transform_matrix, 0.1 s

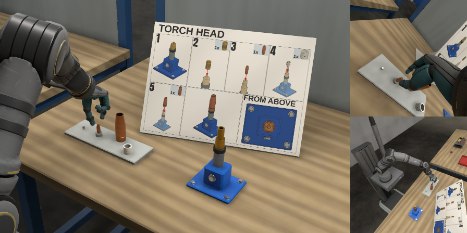R 539 225 63, 0 0 -100, 100 1 0, 12, tips 13 22 105, 13 57 105, 5 37 62. Base. Camera -166 -500 660, 71 49 -51, 57 -82 2
matrix: -0.008 1.000 0.004 0.539 1.000 0.008 -0.005 0.225 -0.005 0.004 -1.000 0.063; gripper: 0.012; thumb: 0.013 0.022 0.105; index: 0.013 0.057 0.105; middle: 0.005 0.037 0.062
base: 0.000 0.000 0.000

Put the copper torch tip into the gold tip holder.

matrix: -0.007 1.000 0.004 0.538 1.000 0.008 -0.005 0.224 -0.005 0.004 -1.000 0.059; gripper: 0.013; index: 0.013 0.056 0.106; middle: 0.005 0.036 0.062
